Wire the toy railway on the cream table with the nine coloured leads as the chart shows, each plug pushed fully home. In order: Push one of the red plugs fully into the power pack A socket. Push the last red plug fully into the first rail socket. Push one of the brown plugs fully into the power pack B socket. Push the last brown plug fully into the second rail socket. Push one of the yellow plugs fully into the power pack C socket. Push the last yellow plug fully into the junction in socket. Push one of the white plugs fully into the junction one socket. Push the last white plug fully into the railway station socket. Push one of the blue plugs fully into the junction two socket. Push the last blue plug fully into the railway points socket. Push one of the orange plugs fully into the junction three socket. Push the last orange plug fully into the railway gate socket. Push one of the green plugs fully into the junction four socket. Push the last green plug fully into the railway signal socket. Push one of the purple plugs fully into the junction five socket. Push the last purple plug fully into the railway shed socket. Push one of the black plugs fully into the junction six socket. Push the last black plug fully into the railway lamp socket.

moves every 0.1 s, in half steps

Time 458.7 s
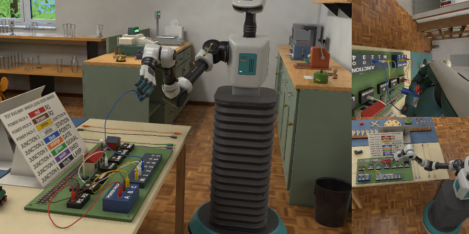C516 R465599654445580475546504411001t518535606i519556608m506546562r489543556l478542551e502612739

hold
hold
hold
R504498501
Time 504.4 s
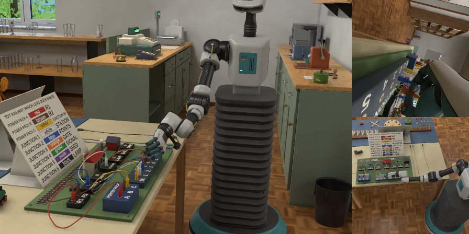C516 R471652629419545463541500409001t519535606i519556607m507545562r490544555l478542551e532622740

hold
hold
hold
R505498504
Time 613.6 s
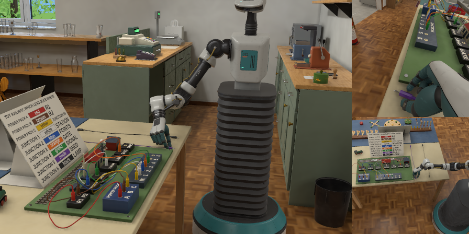C516 R495666708540591486468499405008t516531625i516563626m506544574r490540566l479539560e511632813

hold
Rt499506500i500495500
hold
Rt499507500i500494500
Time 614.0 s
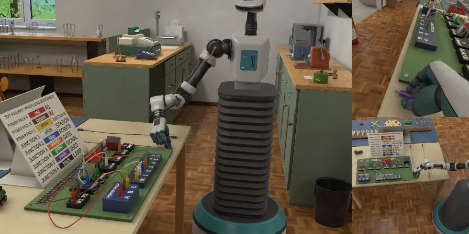C516 R495666708540591486468499405003t516534625i516559626m506544574r490540566l479539560e511632813

Rt499507499i501494500
R502500501t499508499i501494500
Rt499506498i500496498
Rt499510497i501492497m500500497r500500498l500500498
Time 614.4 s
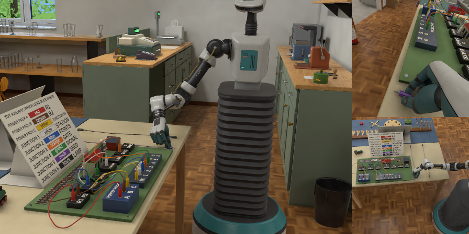C516 R495666708540591486468499405000t516536625i516557626m506544574r490540566l479539559e511632813

Rr500500497l501500497
R502498501i501492497m500500497
Rm500500497r500500497l501501497
hold
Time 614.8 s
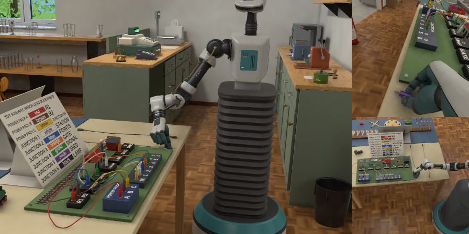C516 R495666708540591486468499405000t516536625i516557626m506544570r490540563l479540556e511632813

Rt500509497m500500497r500500497l500500498
Rm500500497r500500497l500500498
R506498502
R522496509m500500497r499501498l500501498
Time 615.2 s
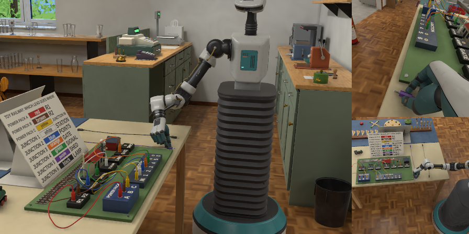C516 R496666708540591486467499405000t516536625i516557626m506544567r491540559l479540553e511632813

R540496513
R550496515
R546494514t500507498i501493498r500502499
R529494507i501494498r500501500
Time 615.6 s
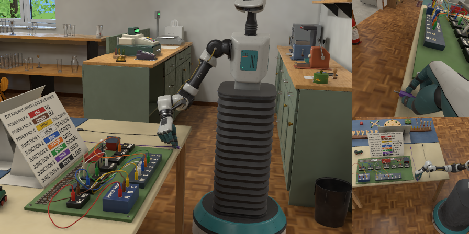C516 R504666711540591486467499405000t515536625i516558626m507544565r490542558l479541552e515636817

R512496502t500505498i501495498m500500501r500501501l500500501
Rm500500502r500500502l500500502
hold
Rt501504499i501496499
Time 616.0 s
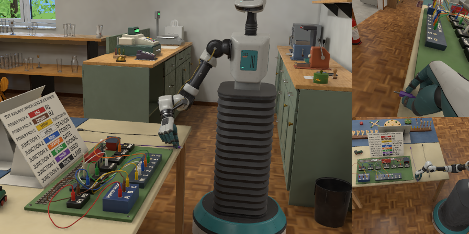C516 R505666711540591486467500405000t515536625i516558625m507544567r490542560l478541554e516636817

Rt500502500i500499500m500500499r500500499l500500499
R502494501t500499500i500501500
Rt500497500i499503500
R502492501t500495500i499504500
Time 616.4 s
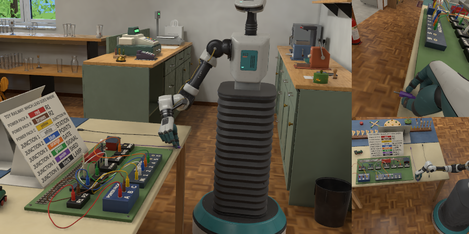C516 R505666711540591486467500405003t515534625i516560626m507544566r490542559l478541553e516636817

R502480501
R497464501t500497500i500503500m500499503r500499503l501499502
R483450500m500499505r500498503l501499504
R466446500t500499500i500502500m500500505r500498504l500500503
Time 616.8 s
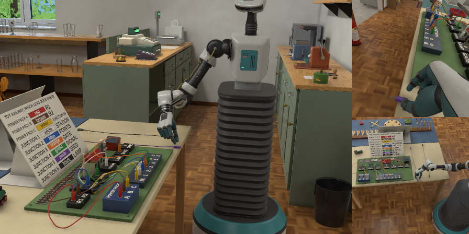C516 R502659711540591486467499405008t515530625i516563626m507543570r490540561l479540556e512634817

R453448499m500500505r500499503l500500503
R451456498503500499500t500499500m500500502
R458464499m499500502r500500502
R470474499r500500502l500500501
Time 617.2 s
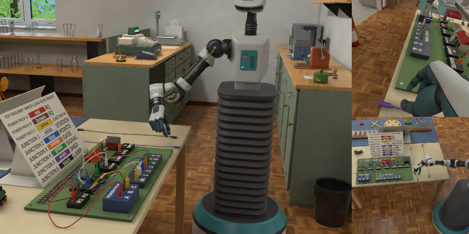C516 R493651710540591487467501405010t515529625i515564626m506543573r490540564l478540558e503627816

R485484501m500500502
Rr500501501
R501496503l501499501
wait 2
Rt500495501i499506501
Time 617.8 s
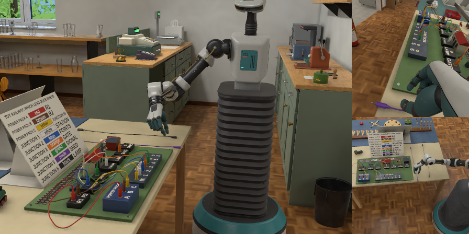C516 R492650710540591487467501405010t515529625i515564626m507543575r490540566l479539559e501625816

Rt500483502i499520502
Rt499470501i499532500
Rt500468498i500532497
Rt500475496i501521496
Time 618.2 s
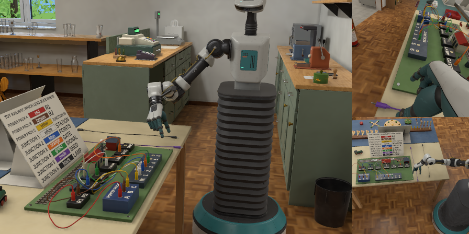C516 R492650710540591487467501405046t515507627i514591627m507543575r490540566l479539559e501625816

hold
hold
hold
R504498501t500501500i500499500
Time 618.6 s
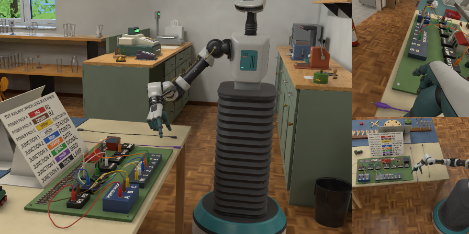C516 R492650710540591487467501405071t515488623i515605624m507543575r490540566l479539559e501625816

R508502501t500504501i500496501
R511506500500498500500t500505502i500494502
R513508501t500507501i500493501
R515508501498496499500t500506501i500493501m500500499
